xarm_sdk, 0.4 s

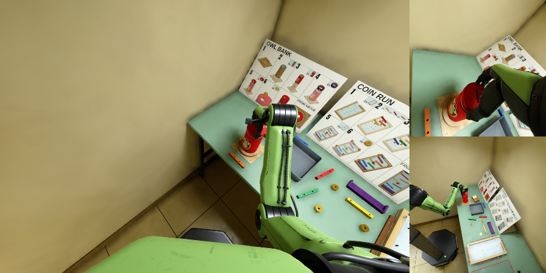R 561 -164 162, 1 -1 -100, 100 -2 1, 70, tips 15 4 125, 24 88 126, 6 90 125, -10 42 56. Base. Camera 121 6 722, 56 5 -83, 9 -100 0
arm.set_servo_cartesian([560.8, -163.7, 162.1, 179.5, 0.4, 88.8])
arm.set_gripper_position(620)
arm.move_thumb(15.0, 3.9, 124.6)
arm.move_index(23.9, 88.3, 125.5)
arm.move_middle(5.6, 89.5, 125.2)
arm.move_ring(-9.9, 42.4, 55.6)
base.move(0.0, 0.0, 0.0)

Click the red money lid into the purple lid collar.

arm.set_servo_cartesian([559.8, -164.0, 153.3, 179.4, 0.4, 88.8])
arm.set_gripper_position(489)
arm.move_thumb(16.2, 23.3, 123.8)
arm.move_index(22.8, 77.7, 125.5)
arm.move_middle(5.8, 79.3, 124.3)
arm.move_ring(-9.9, 42.0, 56.4)
